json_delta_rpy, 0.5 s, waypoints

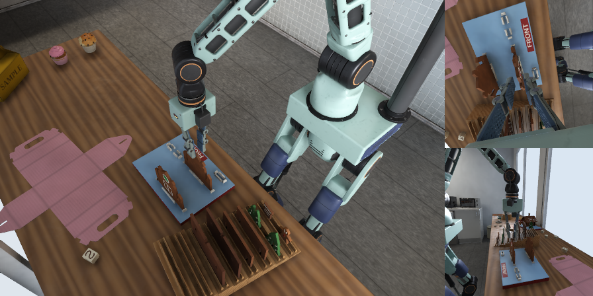R 425 -136 982, 1 1 -100, -100 1 -1, 21. Base. Camera 727 341 1690, -40 -48 -78, -77 63 0

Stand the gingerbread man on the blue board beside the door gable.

{"arm": {"position": {"x": -31.5, "y": 163.1, "z": 11.3}, "rotation": {"roll": -0.3, "pitch": 0.3, "yaw": -4.9}}, "base": {"forward": -0.2, "left": -0.1, "turn_left": 0.0}}
